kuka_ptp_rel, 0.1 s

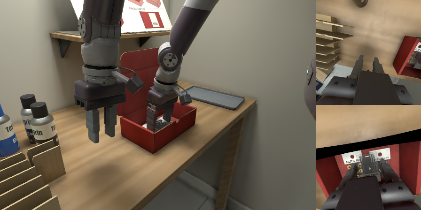R joints -28 58 31 63 -15 21 40, 497 21 30, 16 -2 -99, 2 -100 2, 70. L joints 5 45 22 89 -15 23 9, 473 248 103, 0 10 -99, 0 -99 -10, 31. Torso joints 757. Base. Camera 129 446 347, 60 -68 -41, -75 -67 2

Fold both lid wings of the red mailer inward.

R: PTP_REL {A1 0.01, A2 -2.55, A3 0.33, A4 1.99, A5 -0.37, A6 -0.21, A7 -2.18}
R: GRIP(67.4)
L: PTP_REL {A1 -0.49, A2 -1.65, A3 -0.94, A4 1.11, A5 1.30, A6 0.44, A7 -6.78}
